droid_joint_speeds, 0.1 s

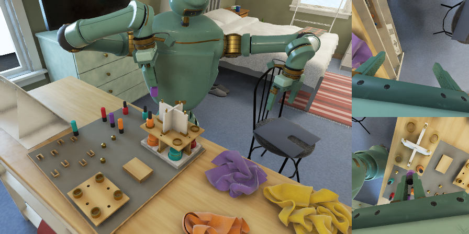R joints 126 42 -80 105 -106 120 -52, 478 -146 272, 5 20 -98, 98 -17 1, 13. L joints 133 66 -104 110 145 -120 106, 477 344 174, 0 0 -100, -38 92 0, 110. Torso joints 199. Camera 1190 -161 634, -81 11 -58, 10 99 5

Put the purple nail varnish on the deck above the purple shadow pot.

[-0.25, -0.29, 0.13, 0.34, 0.06, -0.26, 0.30, 1.00, -0.01, 0.00, 0.00, -0.01, 0.00, 0.00, -0.01, 0.00, 0.001]
